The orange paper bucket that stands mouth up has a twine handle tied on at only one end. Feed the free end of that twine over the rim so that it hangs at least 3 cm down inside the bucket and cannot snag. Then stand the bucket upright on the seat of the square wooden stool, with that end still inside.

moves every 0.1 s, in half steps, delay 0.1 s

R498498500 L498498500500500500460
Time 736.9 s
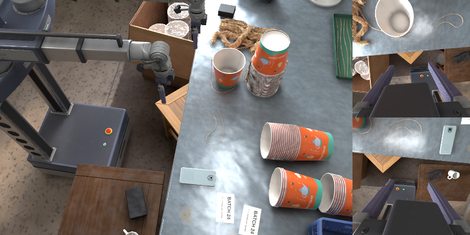C560 R473775439500600500482500402080e448712442 L507775508500600500482500402080e482712513

R501498478499504490500 L506498494498500494460
R506494444496508476500 L519496487497500482460
R507490418494512466500 L529494480498498474500
R506484410492512463500 L532490478498498472460
R504480410490512463500 L532488478498500472460
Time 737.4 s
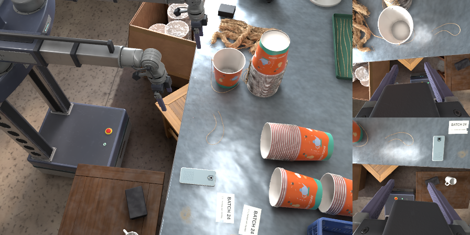C560 R475774428516599497476501403080e441712436 L511774506512599499483501401058e479712512

R502474412488512463500 L531486480496500472500
R496468412489514461500 L531482480496498472500
R492462409489514461500 L529478480496498472500
R488458411486514463500 L527476480496500472500
R484454415484512465500 L527474482496500472500
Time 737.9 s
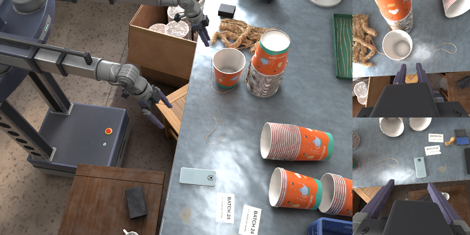C560 R475767405546588485466502406080e424712423 L519771500535593496484502401022e473712509

R477448416484512465500 L527470482496498472500
R471444416484514465500 L525468480496498472500
R465440418484514465500 L523466479496500472500
R463436421482514465500 L521464481496500472500
R457432425480514465500 L519460483496498472500
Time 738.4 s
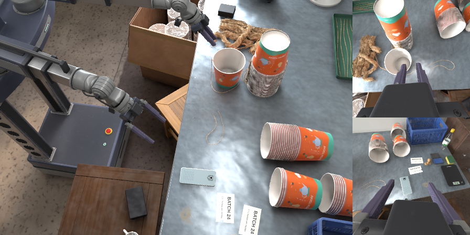C560 R468754384567567469456502410080e405712415 L526764495556582494485502401022e467712506

R453428429480512467500 L517458483496498472500
R444426432480512467500 L517456483494500472500
R440422436478514467500 L515454483494500472500
R436420444478514468500 L513454483494500474500
R429418447478514468500 L509452483494500474500
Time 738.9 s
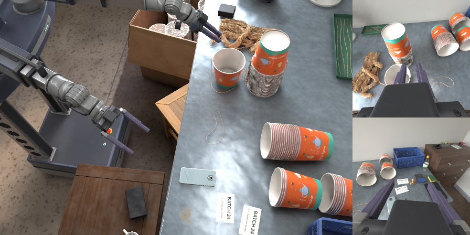C560 R455737366578539451447501415080e387712410 L530754491574566491487501401022e460712504

R425416451478514468500 L509448487494498472500
R421414457476514468500 L507446486496498472500
R438434470481510477500 L505458490495500480500
R467464484 L500478494497500490500
R492488493496502496500
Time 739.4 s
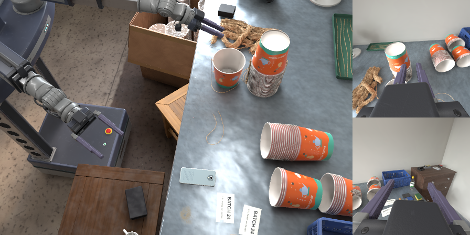C560 R438719356578511439439500421080e370712410 L532743487586549489487500401022e454712502

hold
hold
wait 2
L500498502
L500496504
hold
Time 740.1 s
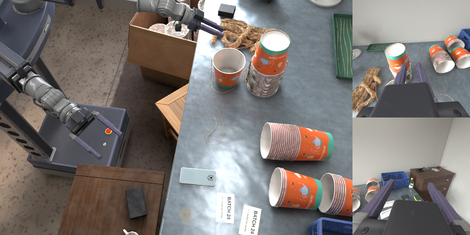C560 R438719355578510439438500421080e370712409 L532743487587549489488500401022e454712502

hold
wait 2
R500504502 L500504500
R500512502e500514500 L500512500e500514498
R500522502e500524500 L500522500e500524498
R498530502e500532500 L498530502e498532500
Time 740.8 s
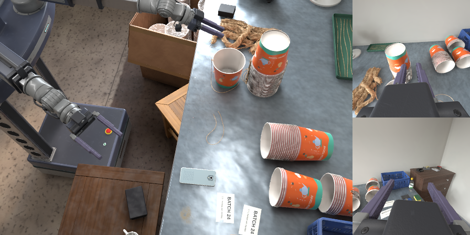C560 R438720355578511438438500421080e370713410 L532744487587549489488500401022e454713502

R498540502e500540500 L498540502e500540500
R500548500e500546500 L500548502e502546500
R500556500e502548498 L500556502e504548498
R500558500e500548498 L500556500e504548498
R498554502e500548500 L500554500500500498500e502548498
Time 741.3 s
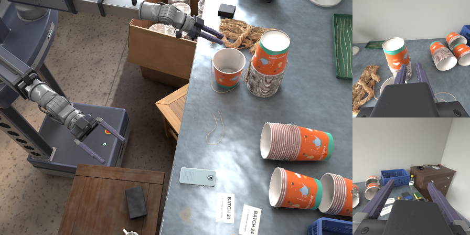C560 R438731355578511439438500421080e370724410 L532755488586549489488500401022e454724502

R498552502e500546500 L500552500e502546498
R500550502e500546500 L498550502e500546500
R500550500e500548500 L498550502e500548500
R500554500e500548498 L498552502e500548500
R500552502e500548500 L500552500e502548498
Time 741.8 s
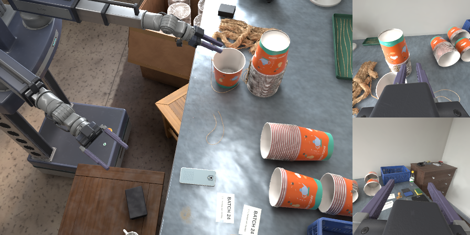C560 R438744356578512439438500421080e370736410 L532767488586550489488500401022e454736502

R500552502e500548500 L500552500e502548498
R498550502e500548500 L500552500e502548498
R498550500e500548500 L500552502e500548500
R500550500e500548500 L500550502e500548500
R500550500e500548500 L500550502e500548500
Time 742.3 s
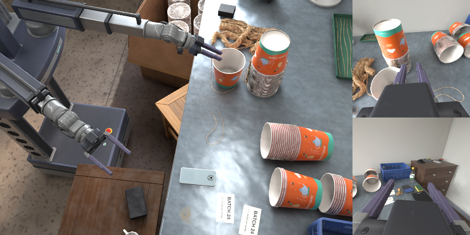C560 R438756356578512439438500421080e370748410 L532780487586550489488500401022e455748502

R500550502e500548500 L498548500e500548500
R498552502e500548500 L498552500e500548500
R500552502e500548500 L500552500e500548498
R500552500e500548500 L500552502e502548500
R500552500e500548500 L500552502e500548500
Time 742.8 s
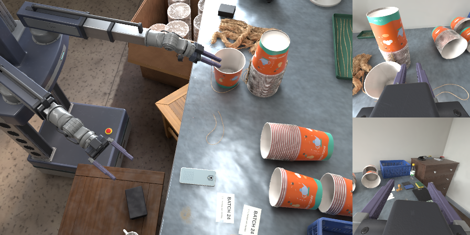C560 R438769356578512439438500421080e370761410 L532792487586550489488500401022e455761502

R498550500e500548500 L498550502e500548500
R498550502e500548500 L500552500e500548498
R500548502e500546500 L500548500e500546498
R500544502e500548500 L500544500e498548500
R500534500e500544500 L498534502e496544500
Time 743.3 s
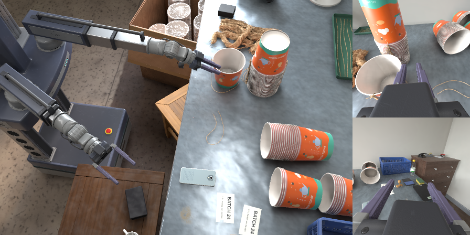C560 R438781356578512439438500421080e370774410 L532805487586550489488500401022e455774502

R500524500e500530500 L498524502e496530500
R500512500e500514500 L500510500e500514500
hold
R498498502
hold
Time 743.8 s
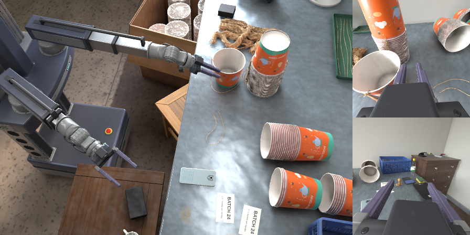C560 R438787355578510438438500421080e370780410 L532811487587548489488500401022e454780502

hold
hold
R500500500 L500500502
R500510500e500512500 L500510502e500512500
R500524500e500526500 L500522502e500526500
R500538502e500540500 L498538500e500540500
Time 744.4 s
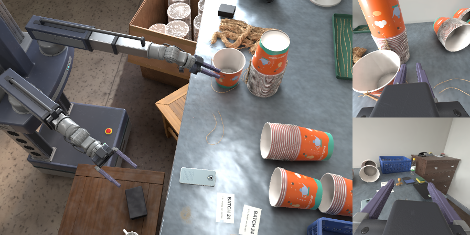C560 R438788355578511438438500421080e370781410 L532812488587548489488500401022e454781502

R500548502e500546500 L498548500e502546498
R500558502e500548500 L500560500e504548498
R500558500e500548498 L500558502e506548498
R500556500e500548498 L500556502e504548500
R498552500e500548500 L498550502e500548500
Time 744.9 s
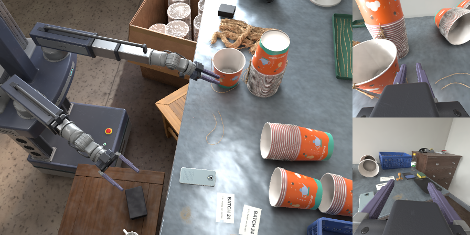C560 R438801355578512439438500421080e370792410 L532825488586550489488500401022e455792502

R498552502e500548500 L500550500e500548498
R500552502e500548500 L500552500e502548498
R500550502e500548500 L500552500e502548498
R500550500e500548500 L500552500e500548500
R500548500e500546500 L500548500e500546500
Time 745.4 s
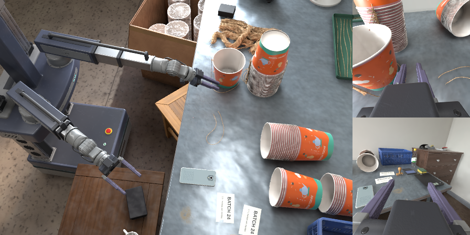C560 R438814356578512439438500421080e370805410 L532837488586550489488500401022e455805502

R500548500e500548500 L500548500e500548500
R498542502e498548500 L498542502e496548500
R498530502e498538500 L498530502e496538500
R500514500e500520500 L500514502e498520500
R500502500
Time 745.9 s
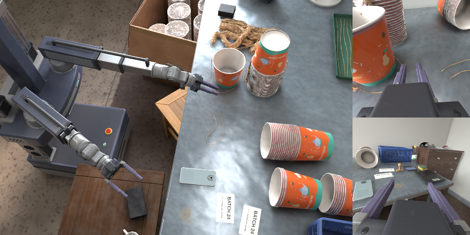C560 R438824356578510438438500421080e369816410 L532847488587548489488500401022e454816502

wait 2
L498498500
hold
L508508507502500506500
L528534526503500518500
L540552535504500528500
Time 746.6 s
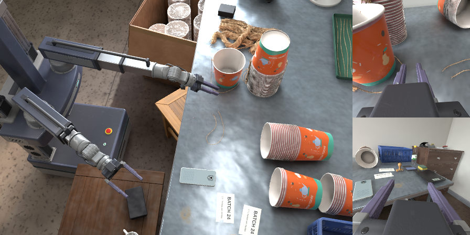C560 R438824356578510438438500421080e370817410 L533849488586551490488500401022e455817502

L528546526502500526500
L507532509503500518500
L498522502501500514500
L498518500501500512500
hold
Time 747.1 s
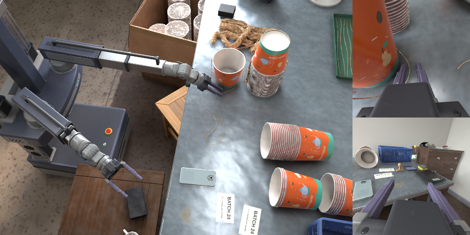C560 R438824356578511438438500421080e370817410 L538858492575566491488500401022e466817505

hold
hold
L500506500500500504478
hold
hold
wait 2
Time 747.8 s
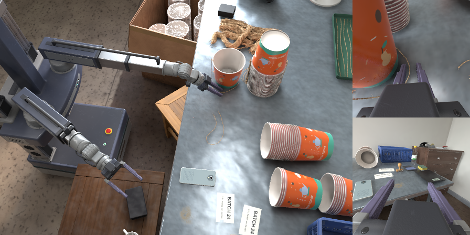C560 R438824356578510438438500421080e370817410 L538858493574566491488500401019e467817505

hold
hold
L504508498
hold
hold
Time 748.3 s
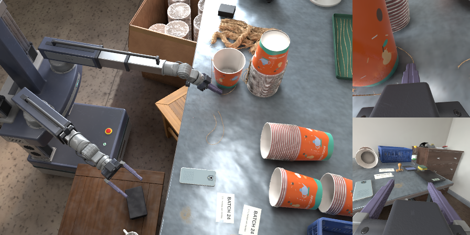C560 R438823356578510438438500421080e370817410 L537858493574566491488500401000e467817505

hold
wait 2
L495486490499500490500
L483462481497500478500
L473442476496500468500
L471440478496500470500
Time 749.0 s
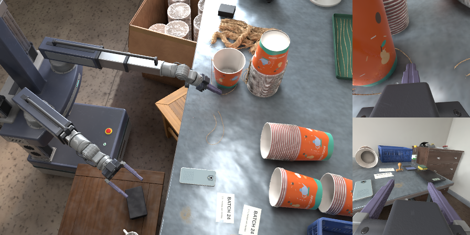C560 R438824355578511438438500421080e370817410 L536855491579561490488500401000e463817504

L481458487497502480500
hold
hold
hold
hold
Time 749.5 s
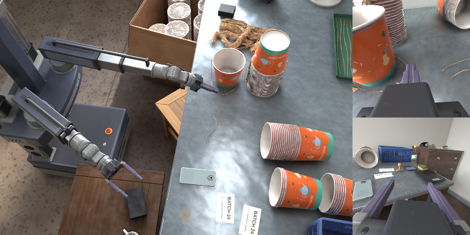C560 R438824356578510438438500421080e370817410 L532848488587549489487500401000e454817502

L497500508500508500522
L495502514500518502500
L495504520500524502500
L495502518500524502500
L497500512500516502500
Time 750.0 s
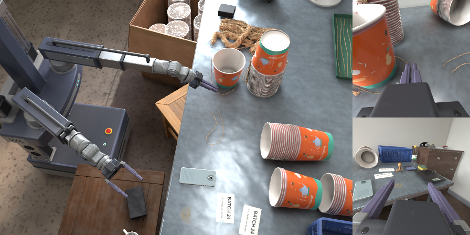C560 R438824356578510438438500421080e370817410 L531848490584550479475500403007e454817509

hold
hold
hold
L514508499502486504500
L530516498501474510500
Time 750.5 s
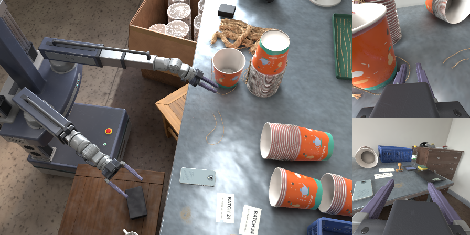C560 R438824356578510438438500421080e370817410 L531849492583550475471500404022e455817513

L540520497501466512500
L538520496501466512500
L534518498501468510500
L530518498501472510500
L518520501501482512500
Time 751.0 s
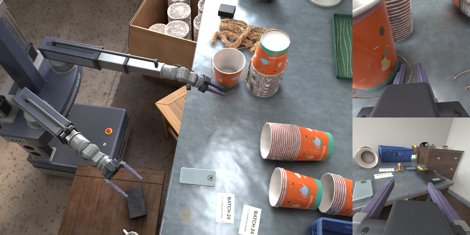C560 R438824356578511438438500421080e370817410 L541854491581558498498499400022e465817500

L506520498501492512500
L500520500501498512500
L500518500499500512500
L500512502
L500506500500500504500
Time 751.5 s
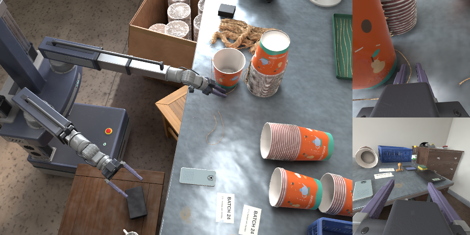C560 R438824356578510438438500421080e370817410 L542858490575566503504500400022e471817496

hold
hold
L500506500500500502478
hold
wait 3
L500506502
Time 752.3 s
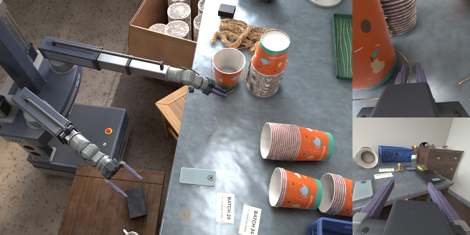C560 R438824356578510438438500421080e370817410 L542858490575566503504500400013e472817496

hold
hold
hold
hold
L494484498501500490500
L484462493501500478500
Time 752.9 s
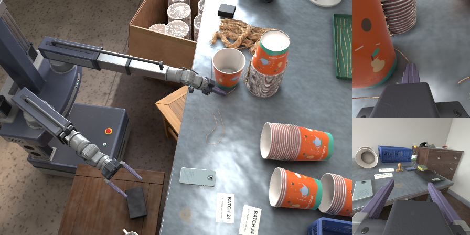C560 R438824356578510438438500421080e370817410 L542858490575566503504500400000e471817496

L473444486500500468500
L473440488500500468500
L483458491501500478500
hold
L500494500
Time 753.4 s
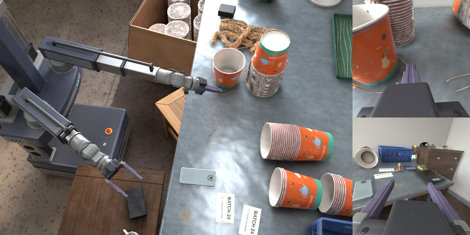C560 R438824356578510438438500421080e370817410 L537848488587549504504500400000e459817494

hold
hold
L500498500498500500522
hold
L498498502500500500500
L498498502
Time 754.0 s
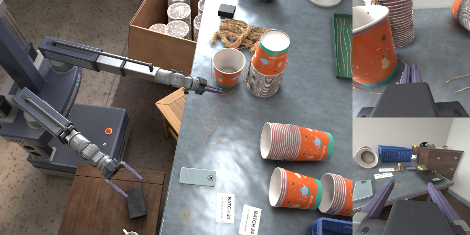C560 R438824356578511438438500421080e370817410 L537847488588548503504500400007e459817494

hold
hold
L504510504500502506500
L509530511499508518500
L511540515501510522500
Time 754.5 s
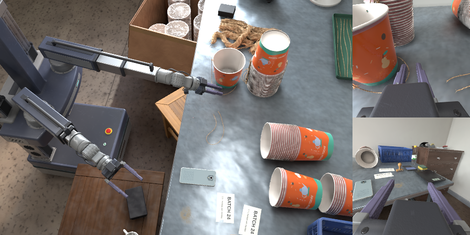C560 R438824356578511438438500421080e370817410 L537849488586551503503500400022e459817494

L509538511501508522500
L504528506501504518500
L502522502499502514500
L500520500499500512500
L500518500499500512500
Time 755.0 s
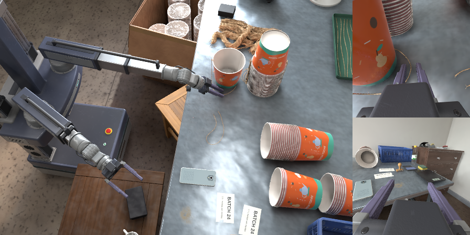C560 R438824356578511438438500421080e370817410 L539857490577564498498500400022e466817498

L500514500499500510500
hold
hold
hold
L500508502500500504478
hold
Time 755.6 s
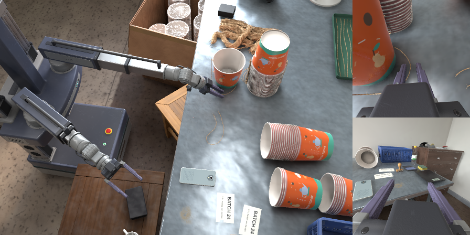C560 R438823356578510438438500421080e370817410 L539858490575566498498500400022e469817498

hold
L500508500
hold
hold
hold
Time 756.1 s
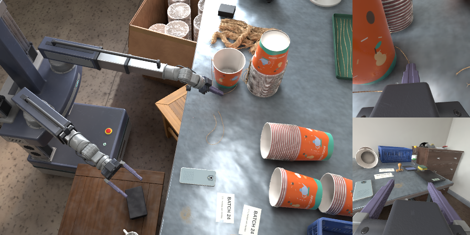C560 R438823356578510438438500421080e370817410 L538858490575566498498500400000e468817499

hold
hold
hold
hold
hold
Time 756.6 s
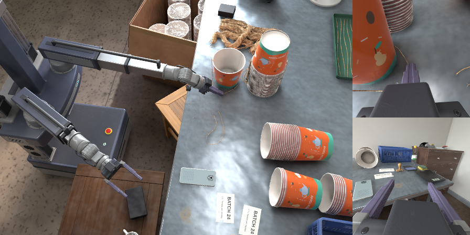C560 R438823356578510438438500421080e370817410 L538858490575566498498500400000e468817499

hold
hold
L504502498500500500500
L502498498500500498500
L502492498498500494500
L502486498499500492500
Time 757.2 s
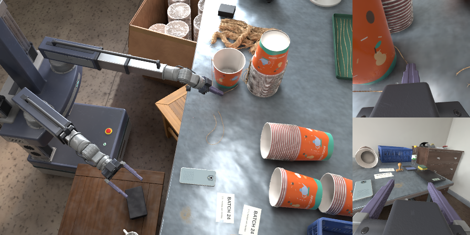C560 R438824356578510438438500421080e370817410 L538858490576565499498500400000e467817499

L500482502499500492500
L496480502501500490500
L488474497501500486500
L481466491499500482500
L475460486499500480500
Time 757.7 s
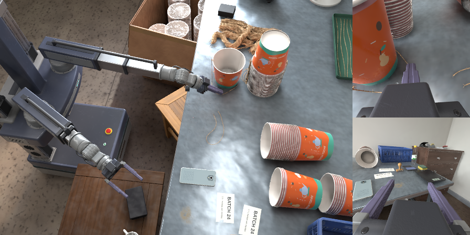C560 R438824356578511438438500421080e370817410 L537853490582558499498500400000e464817498

L475460486499500480500
L484472493499500486500
L494486498
hold
hold
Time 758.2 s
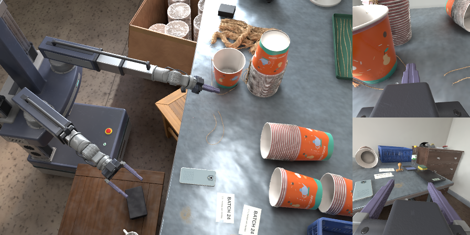C560 R438824356578510438438500421080e370817410 L534847488588548498498500400000e455817497

hold
L492500503500484500518
L484500507500468500500
L480498507500460500500
L481498511500460500500
L481498513500460500500
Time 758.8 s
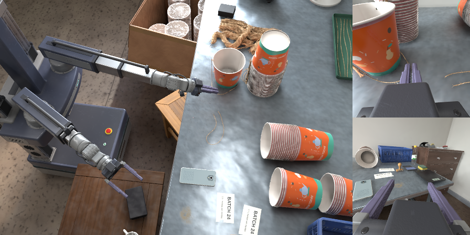C560 R438824355578511438438500421080e370817410 L531848488586549513515500401008e454817490

L479498511500460500500
L479498513500458500500
L479498513502458500500
L481498517500458500500
L481498515500460500500
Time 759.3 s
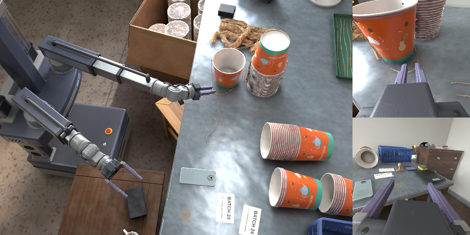C560 R438824356578511438438500421080e370817410 L526847491576548542549500413018e456817476

L481498519500460500500
L481498519500460500500
L483498519500460500500
L487498519500460500500
L491498519500460500500
